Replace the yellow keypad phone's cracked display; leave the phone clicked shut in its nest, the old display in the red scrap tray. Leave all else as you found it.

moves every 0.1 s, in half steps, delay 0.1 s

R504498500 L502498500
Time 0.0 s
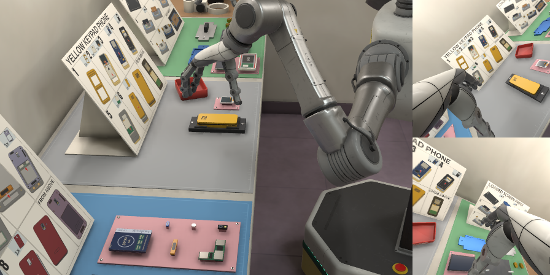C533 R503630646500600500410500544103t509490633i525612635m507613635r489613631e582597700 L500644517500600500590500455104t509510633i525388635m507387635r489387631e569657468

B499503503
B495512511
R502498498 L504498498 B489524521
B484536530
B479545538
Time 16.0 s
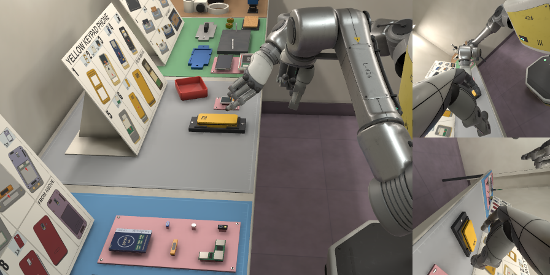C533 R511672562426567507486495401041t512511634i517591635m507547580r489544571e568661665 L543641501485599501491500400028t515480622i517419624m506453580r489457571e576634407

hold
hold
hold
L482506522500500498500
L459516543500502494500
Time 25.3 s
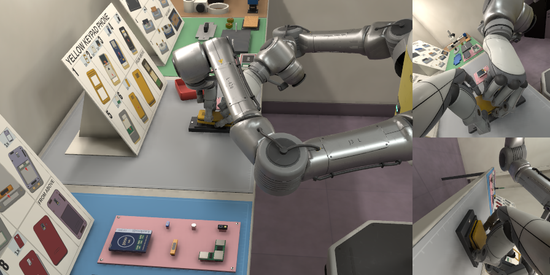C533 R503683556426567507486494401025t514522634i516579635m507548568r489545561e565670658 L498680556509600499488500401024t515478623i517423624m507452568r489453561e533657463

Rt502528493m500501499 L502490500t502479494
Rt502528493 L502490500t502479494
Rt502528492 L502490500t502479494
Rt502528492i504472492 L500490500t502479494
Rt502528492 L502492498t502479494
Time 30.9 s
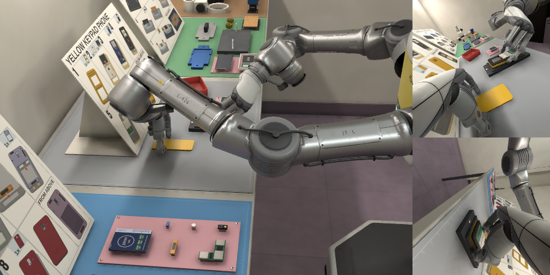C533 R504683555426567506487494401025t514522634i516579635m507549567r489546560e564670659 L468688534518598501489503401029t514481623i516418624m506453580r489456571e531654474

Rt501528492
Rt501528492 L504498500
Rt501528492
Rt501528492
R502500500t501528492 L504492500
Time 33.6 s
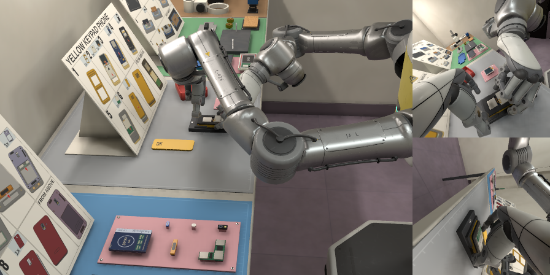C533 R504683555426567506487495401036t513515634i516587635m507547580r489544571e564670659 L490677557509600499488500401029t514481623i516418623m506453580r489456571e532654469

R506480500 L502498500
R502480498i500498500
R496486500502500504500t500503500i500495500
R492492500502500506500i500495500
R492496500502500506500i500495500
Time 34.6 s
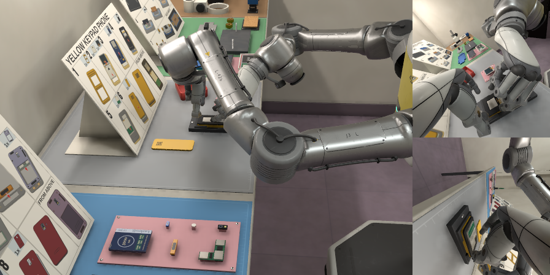C533 R500679556421560509487498401025t514520634i516576635m507547580r489544571e563669658 L490677557509600499488500401029t514481623i516418623m506453580r489456571e532654469

R492496498502500508500t501504500i500495500 L510520500
R492496500504500508500t501504500i500495500 L508520500500502500500
R492498500504500506500t501504500i500495500 L506520500
R492498500504500506500t500504500i500494500 L504516500
R496498500t501504500i501494500 L502508500
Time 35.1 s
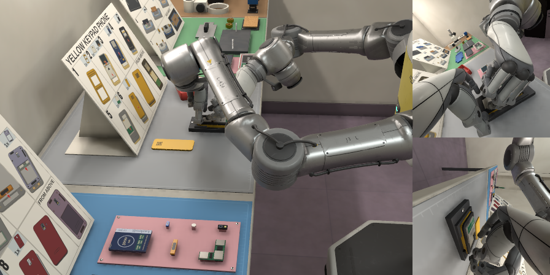C533 R497678556417555511487500401015t515526634i516569636m507547580r489544571e563669657 L492683557509600499487500401029t514481623i516418623m506453580r489456571e532658467

R500498500500500502500t501504500i501494500 L502502500
Rt501504500i501494500
Rt500504500i500494500 Lt500497500i500504500
Rt500504500i500494500 Lt501494499i501507500
Rt501504500i501494499 Lt502491499i501505500
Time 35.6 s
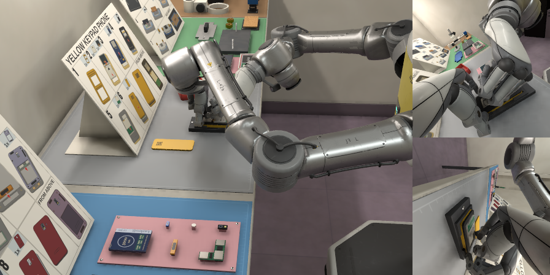C533 R497678556416554511487500401004t516532634i517560636m507547580r489544571e563670657 L492684557509600499487500401027t515479623i517420624m506453580r489456571e532658467

Rt501504500 Lt500502500i501505500
Rt500504500 Lt500498499i501505498m500500499
Rt501504500 Lt500498499m500500498r500500498
R502500500t501504500 Lt500494499i500506499m500500497
R502506500t501504500 Li501507499m500500497r500500497
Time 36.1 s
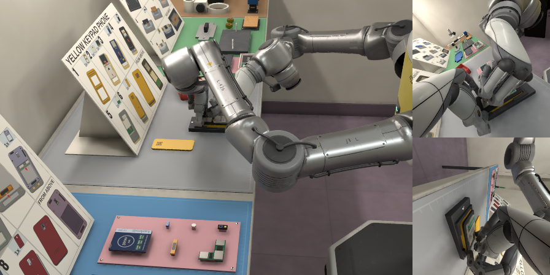C533 R497678556416554511487500401000t517539634i519554635m507547580r489544571e563670657 L492683557509600499487500401025t515479622i517424623m507453578r489456570e532658467

R502510500t501504500 Lt500493499i501508498m500500497
R502510500t501505500 Lt500491498i501509497r500499498
R502508500t501505500 Lt500490498m500500498r500499498
R502508500t500503499i500498499 Lt501489498i502510497
R502508500t500505498i500495499m500500498r500500498 Lt501489498i502511497
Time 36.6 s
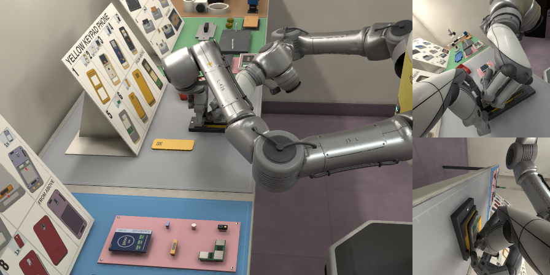C533 R497681556416553511487500401000t517543635i518556636m507547580r489544571e564672657 L492683557509600499487500401025t515479622i517424624m507453574r489455566e532658467

R502510500t501509497i501490497m500500497r500500497 L502498500t501488497i502512496m500500499r500500499
Rt502521492i504479491m500500496r500500497 L502496500t501487497
R500510500t504531485i506470484m500500497r500500497 Lt501486497i502514495m500500498r500500499
Rt504532485m500500497r500500497 Lt501485497r500500499
Rt504531485m500500497r500500497 L502494500t501484496i502515494r500499498
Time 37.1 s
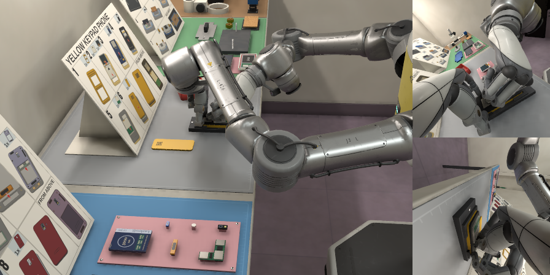C533 R497681556416553511487500401000t517543634i518553635m507547575r489544567e564673657 L492683557509600499487500401024t515479623i517424624m507453573r489455565e532658468

Rt504531485m500500497r500501497 Lt501483496m500500499
Rt504531485m500500497r500501497 Lt501483496i503516494
Rt504531485m500500497r500501497 L502492500t501482495i503517493m500500499
Rt504531485m500500497r500501497 Lt501481495i503518493m500499499r500500499
Rt504531485m500501497 Lt501480494i503519492m500499499
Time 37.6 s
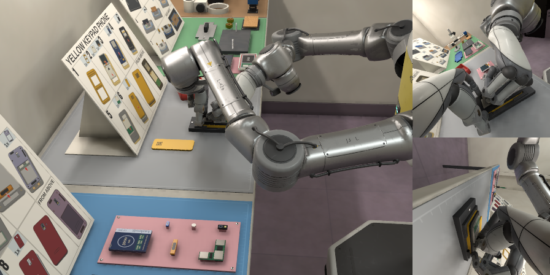C533 R497681556416553511487500401000t517543634i518553635m507547571r489545562e564673657 L492683557509600499487500401024t515479623i517424624m507453571r489454563e532658468

Rt504531485r500501499 Lt501480495i503520492m500500499
Rt504531485r500501499 L502494498t502479494i504520491m500500499r500500499
Rt504531485m500501499 Lt502478494i504521491m500500499
Rt504531485 L502494500t502478494i504522490m500500499r500499499
Rt504531485 L502494500t502478493i504523489m500500499r500499499
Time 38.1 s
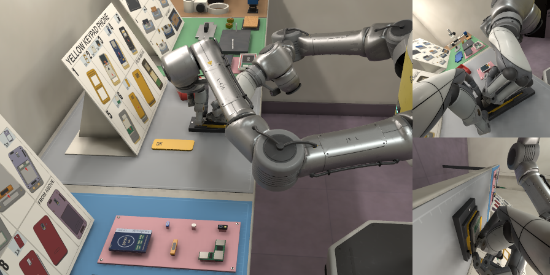C533 R497681556416553511487500401000t517543634i518553635m507549568r489546560e564673656 L492683557509600499487500401024t515478623i518424625m507452569r489454562e532657468

Rt504531485 Lt502478493m500500499
Rt504531485 Lt501478493
Rt504531485 Lt502478494
Rt504531485 Lt502478494m500499499
Rt504531485 Lt502478494
R502506500t504531485 Lt502478494
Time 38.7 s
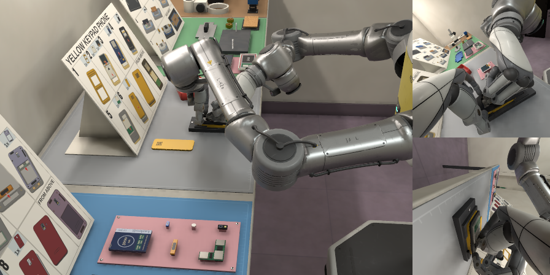C533 R497681556416553511487500401000t517543634i518553635m507549567r489546560e564673656 L492682557509600499487500401024t515478623i519424625m507451568r489453561e532657468

R502498500t504531485 Lt502478494
R508484502t504531485 Lt502478494
R518462506t504531485 Lt502478493
R526452514498500496500t503528487i505474486 L504490498t502478493
R528460526498500486500t504531485i506471484 L504478498t503478493
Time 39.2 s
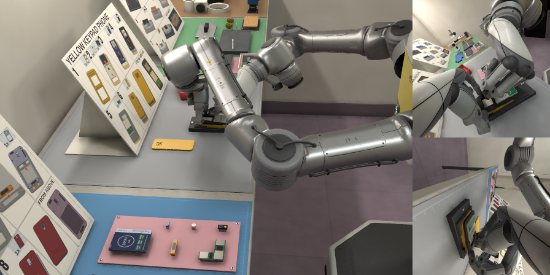C533 R500675557417554510487499401000t517543634i519553635m507549567r489546560e564667659 L492681557509600499487500401024t515478623i519424625m507451568r489453561e532657468

R525470536498500476500t504531485 L502470494t503478494
R521478536496500470500t504531485 L502468486t503478494
R517482534496500468500t504531485 L500472476t503478493
R515484534497500466500t504531485 L500476470
R515484534495500466500t504523490i504479490m500501498r500501498 L500480468
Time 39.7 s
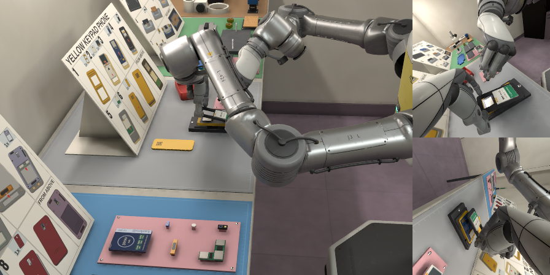C533 R506670567434575509487500401000t517543634i518553635m507549567r489546560e569652667 L492674553509600499487500401024t515478623i520424624m507451568r489453561e533653465

R517482534494500468500t503514495i503488495m500501497e522450522 L500482470e500498494
R517484534496500468500t501504498i501497499r500501498 L500486478e502490490
R515484534496500468500t500501498i499499499m500499501r500500501 L502494490
R512488524496500476500i498499499m500498505r500499504
R506492512498500488500m500498506r500498505 L502498500
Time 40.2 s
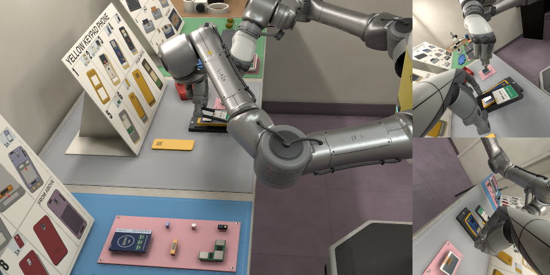C533 R510667576457590505487499401000t517542633i519555635m507549567r489547560e574642672 L492672548509600499487500401024t515478623i520424624m507451568r489453561e533651462

Rm500499505r500498504
Rm500500503r500499503
Rm500500502
Rt499497501i499502501m500499509r500498508
Rt500498501
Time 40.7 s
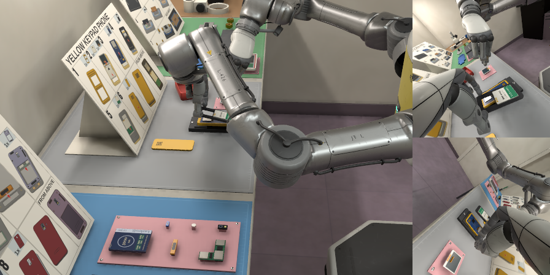C533 R511667576458591505487500401000t517541633i518556636m507547575r489544566e574642672 L492672548509600499487500401024t515478623i520424624m507451568r489453561e533651462

R502500496t500499501r500499505
Rt500501500
R502498498t500502500i500499500
Rt500503500
hold
Rt500502500
Rt499497502i499508502
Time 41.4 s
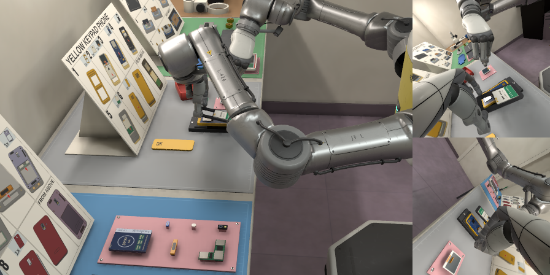C533 R511667576458591505487500401000t517542634i518556636m507547581r489543571e574642672 L492672548509600499487500401024t515478623i520424624m507451568r489453561e533651462

Rt497482503i498526503 Lt505478493i501523489
Rt494463502i498540502 Lt506478493
Rt494462499i500540498 Lt506478494
Rt495466495i500533495 Lt506477493i504522490
Lt506477493
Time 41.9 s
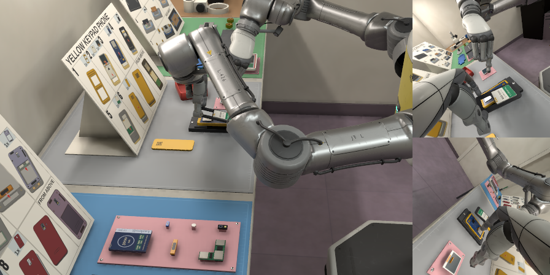C533 R511667576458591505487500401058t510499636i516601637m507547581r489543571e574642672 L492672548509600499487500401025t515479623i517424624m507451568r489453561e533651462

Ri500512497 Lt506477493
Lt506477493
Rt501504501i500501500 L502498494t506477493
Rt501508501i500495501 L500500476498498498500t506477493
Rt502511501i500491501 L499502452498496494500t506477493
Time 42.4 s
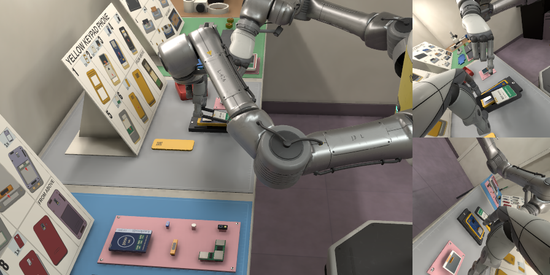C533 R511667576458591505487500401067t509494634i516608635m507547581r489543571e574642672 L492672546509600498487499401025t515479623i517424624m507451568r489453561e534652461

Rt502511500i500490500 L499506428498496490500t506477493
R500498496t502510499i500490500 L499514416498496488500t506477493
R490500486500500492500t502510495i500490496 L497530428498494488500t506477493
R480502474498500482500t503510492i500490493 L499548446498496490500t506477493
R473502468498500476500t503510490i500490490 L498556470498498494500t506477493
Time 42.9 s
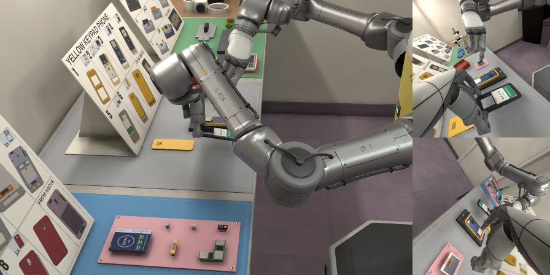C533 R509668573465593504488500401039t513512629i517590632m507547581r489543571e570642668 L491679528519598498492499400025t515479623i517424624m507451568r489453561e538656449

R473502466496500474500t502509493i500491492 L500550490e504520494
R475502468496500472500t502509496i500491495 L504536500
R475502468496500472500t501507499i501491498 L504522500
R473504468496502472500i501494500 L502510500
R473506468496502472500t501503500i501495500 L502502502t504482495i503517493
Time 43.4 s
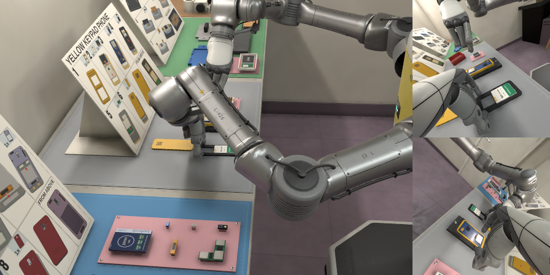C533 R502669563491600501487500401020t515525622i517575624m507547581r489543571e559641654 L491688526520598497492499400025t515479623i517424624m507451568r489453561e539660447

R473508468496500472500t500503500 Lt502494499i501506498
R474512470496500474500t499498499i500496499m500500499 Lt500501500i500499500
R482516478496500482500t500505498i501491497m500500497r500501498 L502500500
R492520486498500492500t500501500i499500500m500501500r500501500 Lt500501500i500498500
R498514496t500506499i500497499m500500499r500500499 Lt500502500
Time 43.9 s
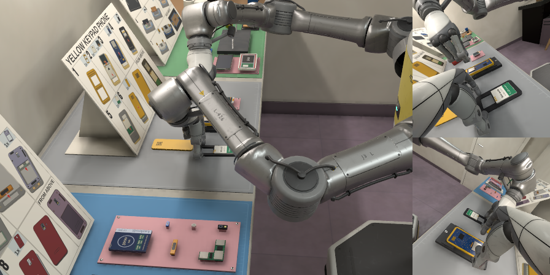C533 R497673556512599499488500401013t516528621i518568622m507547579r489544570e552643641 L491688526520598497492499400026t515480623i517423624m507451568r489453561e539660447

R500504500500500500500t500500501i499505501m500500502r500500501 Lt499504500i499496500
Rm500500501 Lt499503500
Rr500500501 Lt500501500i499496500m500501503r500501503
Ri500501501 Lt500498500m500501506r500502506
Li500499500m500500506r500503507
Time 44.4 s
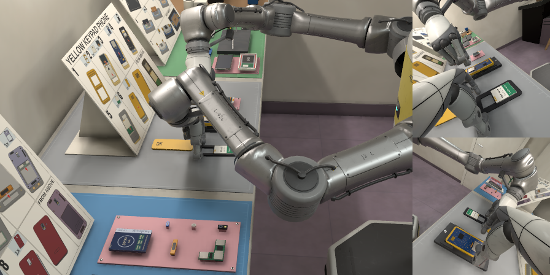C533 R496674556512599499488500401015t516529622i518573623m507547580r489544571e552644640 L491688526520598497492499400031t514482623i516418624m507452571r489455564e539660447

L502496502m500500507r500501506
R504496504 Lt500499499m500501506r500501504
Lm500501505r500500503
R502498502
hold
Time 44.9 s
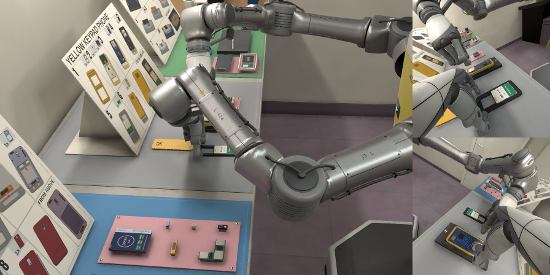C533 R496674556512599499488500401015t516529622i518573624m507547580r489544571e552644641 L491688526520598497492499400028t515480622i516418624m507453580r489456571e539660447

hold
R502514500 L502494502
R502532500500502502500e502514504 L502488502
R502538500 L502480502
R502532500 L504470500i500501500
R502524500 L506452498502502506500t501496500i501504500
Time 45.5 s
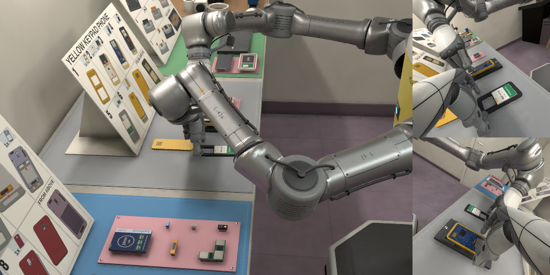C533 R496681556511599499487500401015t516529622i518573624m507547580r489544571e553647642 L491685527520598497492499400028t515480622i516418624m507453580r489456571e539659448

R504518500 L512438494502504514500t501493500i501507500
R504508500 L526440478502504520500t502490500i501510500
Rt500502500i500498500 L541452465504504522500t502489500i501510500e529482444
Rt501505500i500495500 L541470463504504518500t500499500i500503499e531490444
L532484471502504512500t500495499i501507498m500500498r500500498e527496456
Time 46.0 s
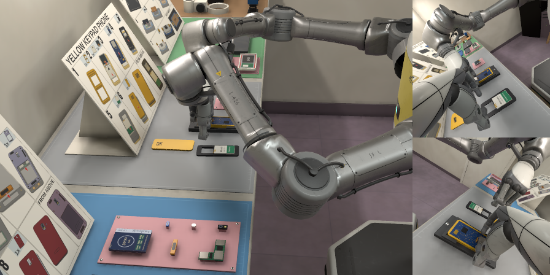C533 R496684556511599498487500401013t516530622i518572624m507547580r489544571e553648642 L497671521504600499489500401011t517468622i518430624m507453580r489456571e544653437

R500502502t501505500i501495500 L518496484t500498500i500503500m500500501r501500500
Rt500499500i501496500 Lt500498500i500501500m500500501
R502500502i501495500 L504500502500500500500t500493499i501506498m500500499r500500499
Rt500505499i500496498m500500499r500500499 Lt500499500i500501500m500500501r500500501
R502496502t501507499m500500497r500500497 Lt500496499i500504499m500500499r499500500
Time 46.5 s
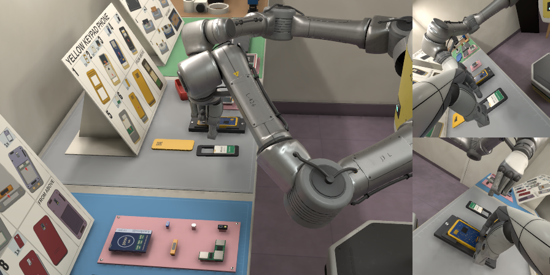C533 R496684556511599498487500401009t517531622i519566624m507547580r489544571e553648642 L500671518500600500488500401004t517464621i519435622m507453579r489456570e547653434

R502490502m500500497 Lt500502501i500498502m500500501r500500501
R502478502m500500497r500500497 Li500498501m500500501
R502466500t501506498i501495498m500500497r500501498
R502462500t501507498i501493498m500500497r500501498
R504466502
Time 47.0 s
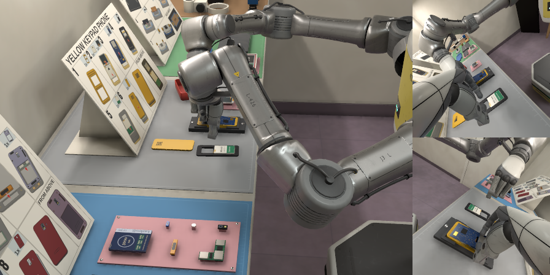C533 R496679556511599498487500401007t517533622i518567623m507547575r489544567e553645642 L500671518500600500488500401006t517465622i519433624m507453580r489456571e547653434

R504480502t501509497i502491496m500500498r500500498
Rt501510497i502490496m500501498r500500497
Rt501511497i502489495m500501498r500501497
Rt501511497m500501498
R502494504t501512496i502488494m500500498r500501499
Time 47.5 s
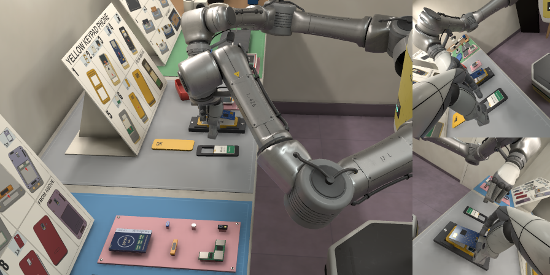C533 R496676556511599499487500401007t517534623i519567624m507548572r489545563e553644641 L500671518500600500488500401006t517465622i519433624m507453580r489456571e547653434

R506484524t501513495i502487494m500500498r500500499
R509472548t502514495i502486493m500500498r500500498
R513466572t502515495i502485493
R515468590t501515495m500500498r500501499 L502498506
R518476598t502515495r500501499 L500496526
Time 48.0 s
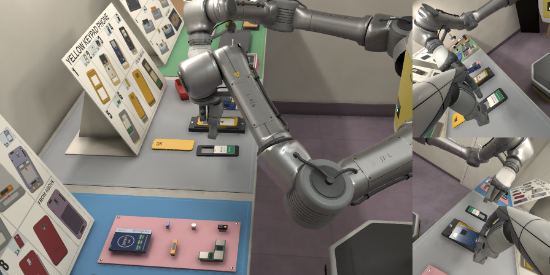C533 R498670568510599498487500401007t517534623i518567624m507548569r489546561e558642651 L500671518500600500488500401006t517465622i519433624m507453580r489456571e546653434

R520484600t502515494 L499496548
R520490600t502515494e539494555 L499496564
R522492600t502515494 L499494570
R520492600t502515495 L499494570
R520494600t502515495 L499496570
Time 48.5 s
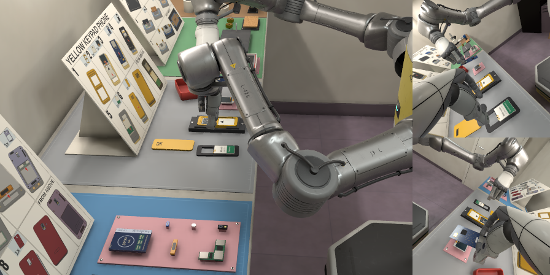C533 R503667595510599498487499401007t517534623i518567624m507548568r489547560e570641667 L499670533500600500488500401006t517465622i519433624m507453580r489456571e540653446

R520494600t502515495 L499496570
R522492600t502515495 L499496570
R522494600502498498500t502515494e534492531 L499500568
R520494598t502515494e534490527 L499508560e485498548
R519494592t502515494e530494522 L501518538
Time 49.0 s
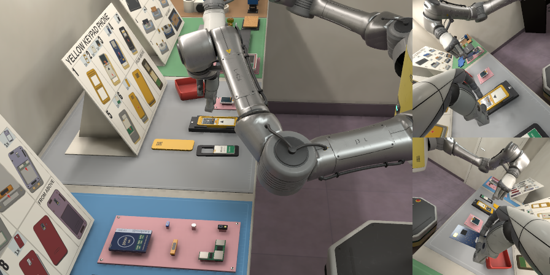C533 R508665622511599498487500401007t517534623i518567624m507548568r489547560e581640678 L498670552501600499488499401006t517465622i519433624m507453580r489456571e534652460

R519494582500500498500t502515495 L502524518
R515494566t502515495 L502518504
R511494550t502515495
R508496526t502515494
R504498506t502515494
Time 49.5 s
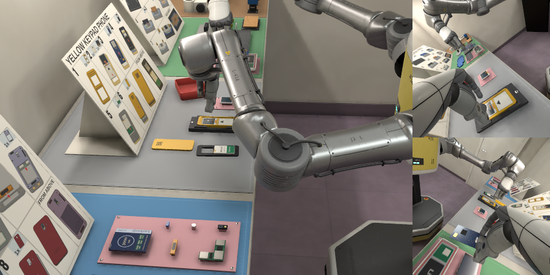C533 R512664641511599498487499401007t517534623i518567624m507548568r489547560e587640683 L498674556500600500488500401006t517465622i519433624m507453580r489456571e534654462

Rt502515494
Rt502515495
Rt502515495
Rt502515495
R502498496t502515494 L502498496
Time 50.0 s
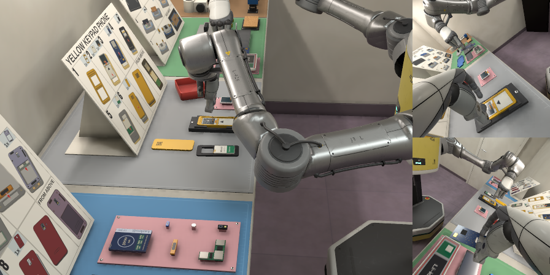C533 R512664642512599498487500401007t517534623i518567624m507548568r489547560e587640683 L498674556500600500488500401006t517465622i519433624m507453580r489456571e534654462

Rt502515494
R502498496t502515494 L500498496
Rt502515495
Rt501515495 L502498498
Rt501515495
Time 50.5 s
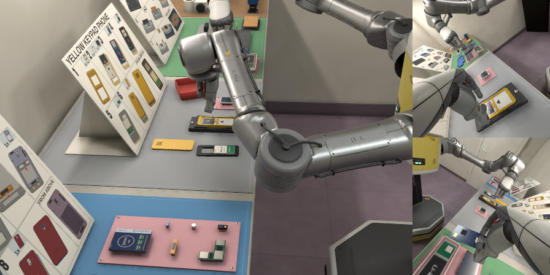C533 R512664641512599498487500401007t517534623i518567624m507548568r489547560e587640683 L497674556500600500488500401006t517465622i519433624m507453580r489456571e534654461

Rt502515494 L502508498
Rt502515494 L502524498
Rt502515494 L502534498
Rt501515495 L504536498
Rt501515495 L504530498
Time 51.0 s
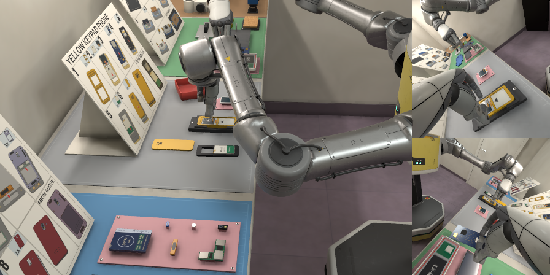C533 R512664641512599498487500401007t517534623i518567624m507548568r489547560e587640683 L498680556500600500488500401006t517465622i519433624m507453580r489456571e534658460

Rt501515495 L502520498
Rt501515494 L502512498
Rt502515494
Rt501515494 L502500498
Rt501515494 Lt500498500i500502500
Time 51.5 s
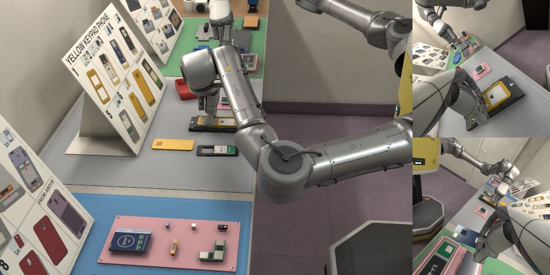C533 R512664641512599498488500401007t517534623i518567624m507548568r489547560e587640683 L498684556500600500488500401006t517465622i519433624m507453580r489456571e534660460

Rt501515494 Lt501495500i500505500
Rt501515494
Rt501515495 Lt501495500i501505500
Rt501515495 Lt500499500i500502500
Rt501515495 Lt500497499i500503499m500500499
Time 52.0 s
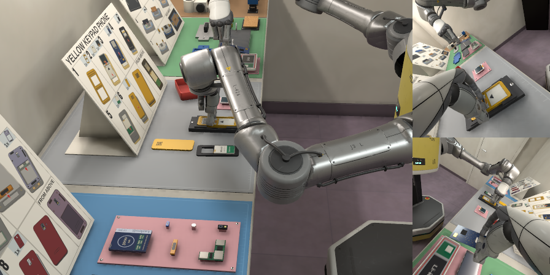C533 R512664641512599498487500401007t517534623i518567624m507548568r489547560e587640683 L498684556500600500488500401000t518461623i519437624m507453580r489456571e534660460

Rt501515494 Lt500495498i500505497m500500497r500500497
Rt501515494 Lm500500496
Rt501515494 L502498498t501495498i501505498r500500497
Rt501515494 L502496498m500500497r500500497
Rt501515494 L502490498t501494498m500500497r500500497
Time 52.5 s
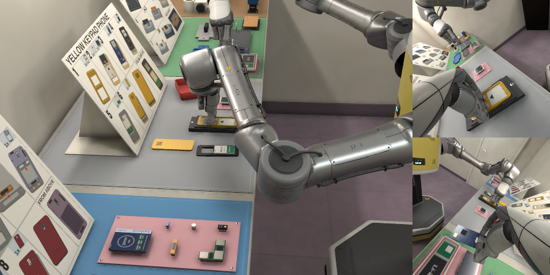C533 R512664641512599498487500401007t517534623i518567624m507548568r489547560e587640683 L498684556500600500488500401000t518460622i519439623m507453576r489456568e534660460

Rt501515495 L502478498m500500497r500500497
Rt501515495 L502468498t501493498i501506498m500500497r500499497
R502496498t501515495 L502464498
Rt501515494 L502466498t500493498i501507497m500500497r500499497
Rt501515494 L502478498
